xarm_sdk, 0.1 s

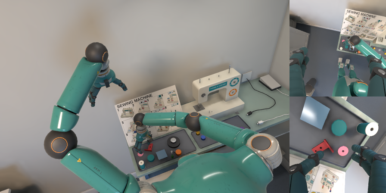R 492 142 76, -5 9 -99, -50 86 10, 62, tips 0 -40 145, 12 39 146, -12 39 146. L 423 230 602, 27 6 -96, 14 -99 -3, 126, tips 0 75 145, 12 -74 147, -12 -74 147. Base. Camera -270 200 1136, 75 -13 -65, -31 -94 -17
right.set_servo_cartesian([492.2, 141.8, 76.2, 174.1, -0.2, -150.1])
right.set_gripper_position(415)
right.move_thumb(0.0, -40.1, 145.0)
right.move_index(11.5, 38.6, 146.4)
right.move_middle(-11.5, 38.6, 146.4)
left.set_servo_cartesian([422.7, 230.0, 602.1, -178.5, -16.2, 7.8])
left.set_gripper_position(850)
left.move_thumb(0.0, 75.1, 145.4)
left.move_index(11.5, -74.1, 146.5)
left.move_middle(-11.5, -74.1, 146.5)
base.move(0.0, 0.0, 0.0)

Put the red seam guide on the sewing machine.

right.set_servo_cartesian([497.0, 139.0, 65.7, 174.1, -0.2, -150.1])
right.set_gripper_position(419)
right.move_thumb(0.0, -40.3, 144.9)
right.move_index(11.5, 38.9, 146.4)
right.move_middle(-11.5, 38.9, 146.4)
left.set_servo_cartesian([422.8, 230.2, 602.3, -178.5, -16.2, 7.8])
base.move(-0.1, -0.1, 0.0)
